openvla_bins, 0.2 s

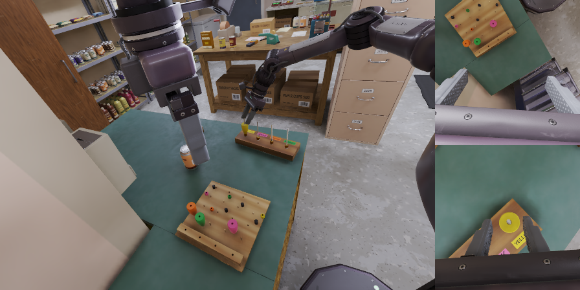R 136 -124 940, -33 79 51, -26 -60 76, 42. L -46 -21 292, 17 75 64, 39 55 -74, 110. Base. Camera 677, -17 -75 -64

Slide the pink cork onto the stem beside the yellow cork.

126 118 105 128 127 127 98 129 128 128 128 128 128 255 128 128 128
